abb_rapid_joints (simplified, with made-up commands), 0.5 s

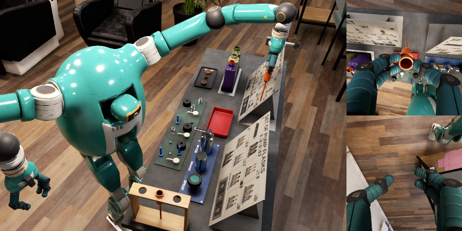R joints 99 121 -78 125 -67 94 102, 269 -436 1091, 0 0 -100, -26 97 0, 36, tips 0 -27 145, 12 26 147, -12 26 147. L joints 111 85 -85 61 -79 110 -63, 457 527 1188, -3 5 -100, 46 -89 -6, 19, tips 0 23 145, 12 -13 146, -12 -13 146. Torso joints 484. Base. Camera 887 -474 1866, -51 52 -69, 71 71 0
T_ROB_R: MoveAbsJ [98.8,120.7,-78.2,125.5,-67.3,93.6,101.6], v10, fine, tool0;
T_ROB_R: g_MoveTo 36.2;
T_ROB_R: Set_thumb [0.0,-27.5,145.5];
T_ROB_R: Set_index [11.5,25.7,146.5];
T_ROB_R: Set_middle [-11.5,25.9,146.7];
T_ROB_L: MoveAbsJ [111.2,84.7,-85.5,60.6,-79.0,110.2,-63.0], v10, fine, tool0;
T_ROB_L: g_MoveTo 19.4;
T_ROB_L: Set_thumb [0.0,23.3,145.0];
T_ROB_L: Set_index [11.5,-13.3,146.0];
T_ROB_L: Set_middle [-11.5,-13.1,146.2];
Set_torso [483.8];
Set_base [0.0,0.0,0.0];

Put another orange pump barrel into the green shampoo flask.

T_ROB_R: MoveAbsJ [98.9,120.6,-78.1,125.7,-67.2,93.7,102.0], v200, fine, tool0;
T_ROB_R: g_MoveTo 35.9;
T_ROB_R: Set_thumb [0.0,-27.3,145.5];
T_ROB_R: Set_index [11.5,25.8,146.5];
T_ROB_R: Set_middle [-11.5,26.1,146.6];
T_ROB_L: MoveAbsJ [111.0,84.8,-85.5,60.3,-79.0,110.1,-63.3], v300, fine, tool0;
T_ROB_L: g_MoveTo 4.5;
T_ROB_L: Set_thumb [0.0,12.9,141.8];
T_ROB_L: Set_index [11.5,-4.6,142.4];
T_ROB_L: Set_middle [-11.5,-2.6,141.5];
Set_base [-14.0,54.9,7.1];
